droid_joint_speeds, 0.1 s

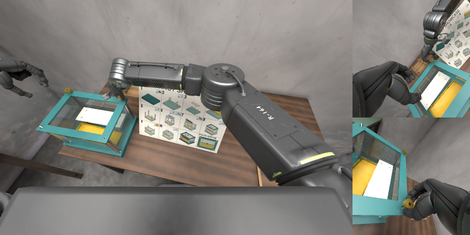R joints 81 -13 -93 64 60 -53 37, 505 250 218, 2 0 -100, 65 76 1, 18, tips 12 22 104, 20 52 105, 6 54 105, -9 36 47, -18 35 43. L joints 75 104 -60 119 106 -65 -8, 391 409 388, 1 0 -100, -91 42 -1, 34, tips 13 -16 105, 20 -62 105, 5 -63 105, -8 -34 56, -19 -34 49. Torso joints 792. Base. Head 0 58. Camera 121 3 667, 52 0 -85, 0 -100 0

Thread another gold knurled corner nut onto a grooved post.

[0.00, 0.02, 0.00, 0.03, 0.00, -0.01, 0.01, 0.97, 0.003, 0.026, -0.013, 0.003, -0.007, -0.012, -0.008, -0.015, -0.014, 0.000, 0.000, 0.000, 0.000, 0.000, 0.000, 0.00, 0.00, 0.00, 0.00, 0.00, 0.00, 0.00, 0.58, 0.000, 0.000, 0.000, 0.000, 0.000, 0.000, 0.000, 0.000, 0.000, 0.000, 0.000, 0.000, 0.000, 0.000, 0.000, 0.000, 0.000, 0.000, 0.00, 0.00, 0.00]
